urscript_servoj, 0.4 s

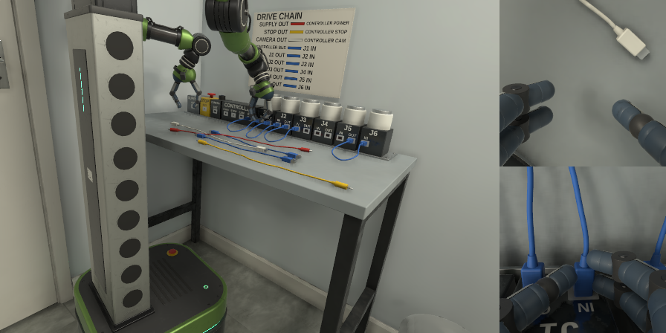R joints -34 8 71 -33 -87 -68, 450 -26 871, 2 12 -99, -31 95 11, 9, tips 0 -13 144, 12 12 146, -12 14 147. L joints -21 -26 108 -13 -114 -20, 242 183 904, 10 -4 -99, -76 64 -11, 46, tips 0 33 145, 12 -30 147, -12 -31 147. Torso joints 828. Base. Camera -382 -883 1062, 65 69 -32, 74 -66 8
servoj([-0.5984, 0.1347, 1.2422, -0.5752, -1.5245, -1.1937]) # right
rq_move(238) # right
set_thumb([0.000, -0.013, 0.144]) # right
set_index([0.012, 0.012, 0.146]) # right
set_middle([-0.012, 0.014, 0.147]) # right
servoj([-0.3665, -0.4479, 1.8875, -0.2268, -1.9893, -0.3504]) # left
rq_move(161) # left
set_thumb([0.000, 0.033, 0.145]) # left
set_index([0.012, -0.030, 0.147]) # left
set_middle([-0.012, -0.031, 0.147]) # left
set_torso([0.828])
set_base([0.000, 0.000, 0.0000])

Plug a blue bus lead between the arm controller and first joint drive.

servoj([-0.6176, 0.0921, 1.3641, -0.5673, -1.6488, -1.1412]) # right
rq_move(156) # right
set_thumb([0.000, -0.034, 0.145]) # right
set_index([0.012, 0.031, 0.146]) # right
set_middle([-0.012, 0.032, 0.146]) # right
servoj([-0.3727, -0.4620, 1.8929, -0.1720, -1.9940, -0.2353]) # left
set_index([0.012, -0.031, 0.147]) # left
